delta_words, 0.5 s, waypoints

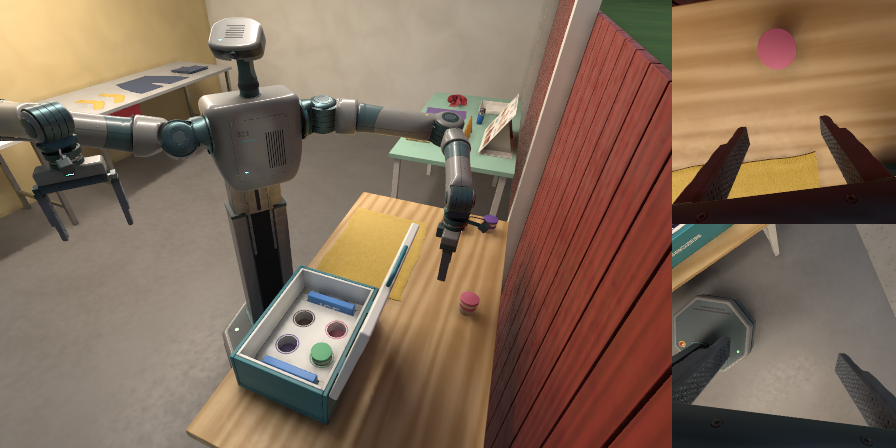R -580 517 730, 0 100 0, -89 0 -45, 128. L 341 815 902, -1 100 0, -40 0 -92, 86. Base. Camera 974, -1 58 82, 100 1 0

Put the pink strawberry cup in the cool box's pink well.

R right 0 L right 89 down 50 near 39 tipright 1 B500500500
